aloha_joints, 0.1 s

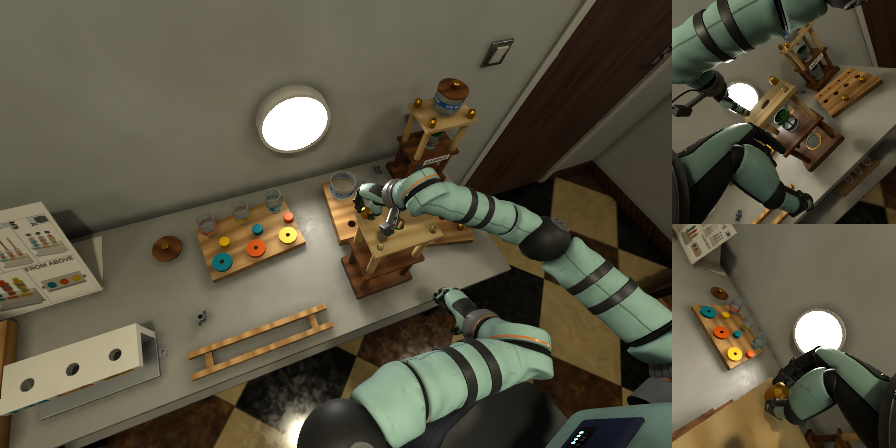R joints 84 24 -46 66 76 -100 75, 643 -34 339, 0 0 -100, 100 9 0, 16, tips 13 24 104, 20 52 105, 6 53 105. L joints 112 40 -82 128 98 -97 132, 364 -25 334, 0 0 -100, -97 25 0, 40, tips 12 -3 105, 12 -75 105, 6 -36 62. Torso joints 286. Base. Camera 390 287 965, 37 -34 -87, -58 -81 7
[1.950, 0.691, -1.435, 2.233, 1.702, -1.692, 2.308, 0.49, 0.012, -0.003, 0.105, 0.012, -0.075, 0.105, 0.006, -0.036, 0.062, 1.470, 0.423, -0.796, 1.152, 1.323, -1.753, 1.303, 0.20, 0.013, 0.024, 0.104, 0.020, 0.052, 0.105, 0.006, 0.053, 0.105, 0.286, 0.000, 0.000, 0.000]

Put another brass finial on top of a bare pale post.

[1.950, 0.691, -1.435, 2.233, 1.702, -1.692, 2.308, 0.49, 0.012, -0.003, 0.105, 0.012, -0.075, 0.105, 0.006, -0.036, 0.062, 1.463, 0.424, -0.798, 1.157, 1.318, -1.749, 1.304, 0.02, 0.014, 0.035, 0.102, 0.019, 0.046, 0.103, 0.005, 0.048, 0.103, 0.286, 0.000, 0.000, 0.000]
